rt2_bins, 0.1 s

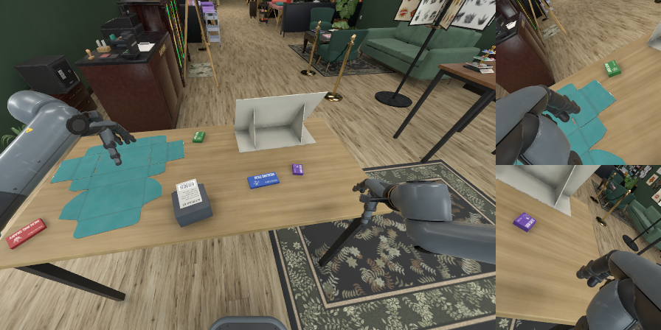R 443 -357 132, 2 0 -100, 96 -27 2, 96, tips 17 -13 122, 29 106 123, 6 107 125, -18 107 121. L 585 404 235, -4 -20 -98, -98 -18 8, 96, tips 17 13 122, 29 -106 123, 6 -107 125, -18 -107 121. Base. Head 0 46. Camera 131 0 630, 70 0 -72, 0 -100 0

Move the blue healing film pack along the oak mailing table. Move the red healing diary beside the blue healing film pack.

0 128 128 128 128 128 128 0 128 128 128 128 128 128 128 128 128 128 128 128 138 130 116 131 129 134 0 128 128 128 128 128 128 128 128 128 128 128 128 128 128 128 128 128
